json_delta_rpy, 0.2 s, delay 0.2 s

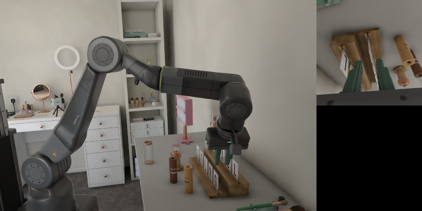R 637 26 149, -9 44 -89, -99 -14 3, 22. Base. Camera 552 -657 457, -15 97 -19, 99 14 -5

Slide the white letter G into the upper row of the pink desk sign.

{"arm": {"position": {"x": 0.9, "y": -1.0, "z": -2.2}, "rotation": {"roll": -0.2, "pitch": -0.3, "yaw": 1.2}}}
